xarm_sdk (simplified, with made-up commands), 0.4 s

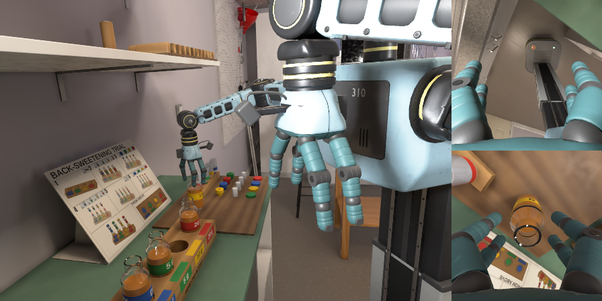R 384 -512 122, -1 0 -100, -28 96 0, 62, tips 18 -39 131, 19 39 131, -19 39 131, -19 -39 131. L 331 200 331, 0 0 -100, 0 -100 0, 112, tips 19 66 131, 19 -66 131, -19 -66 131, -19 66 131. Base. Camera 517 514 485, -24 -94 -25, -96 26 -6
right.set_servo_cartesian([384.4, -512.0, 122.3, 180.0, -0.5, -163.6])
right.set_gripper_position(474)
right.move_thumb(18.2, -39.3, 130.6)
right.move_index(18.6, 39.2, 131.0)
right.move_middle(-18.6, 39.0, 131.1)
right.move_ring(-18.6, -39.4, 131.0)
left.set_servo_cartesian([330.7, 200.0, 330.7, -179.9, 0.1, 0.0])
left.set_gripper_position(850)
left.move_thumb(18.6, 66.1, 131.0)
left.move_index(18.6, -66.1, 131.0)
left.move_middle(-18.6, -66.1, 131.0)
left.move_ring(-18.6, 66.1, 131.0)
base.move(0.0, 0.0, 0.0)

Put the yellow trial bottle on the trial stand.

right.set_servo_cartesian([384.2, -511.4, 82.6, 180.2, -0.1, -163.6])
right.set_gripper_position(345)
right.move_thumb(18.2, -29.7, 131.3)
right.move_index(18.6, 30.8, 131.0)
right.move_middle(-18.6, 30.5, 131.1)
right.move_ring(-18.6, -31.0, 131.1)
left.set_servo_cartesian([331.1, 199.8, 330.5, -180.0, 0.0, 0.0])
base.move(0.1, 0.0, 0.0)
